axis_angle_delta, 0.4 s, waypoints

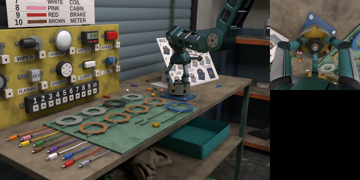R 458 -205 76, 0 1 -100, 0 100 1, 59, tips 0 -37 153, 32 18 153, -35 20 152. Base. Camera -205 1055 414, 57 -78 -26, -80 -60 1

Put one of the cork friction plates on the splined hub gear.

position: 0.0 0.0 1.7; gripper: 6.0; thumb: 0.0 0.0 0.0; index: 0.0 0.0 0.0; middle: 0.0 0.0 0.0
